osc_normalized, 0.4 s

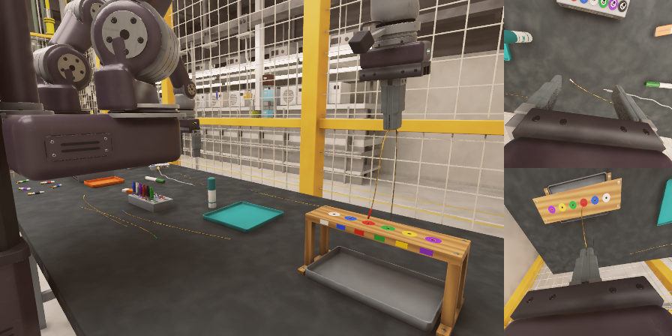R 363 -476 281, 17 -1 -99, 6 100 0, 0. L 455 243 158, 0 0 -100, 0 100 0, 94. Base. Camera -174 -625 295, 74 65 -19, 66 -75 -1

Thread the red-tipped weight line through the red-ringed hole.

[0.000, -0.001, -0.023, 0.000, 0.000, 0.000, 0.96, 0.000, 0.000, 0.000, 0.000, 0.000, 0.000, -1.00, 0.000, 0.000, 0.000]
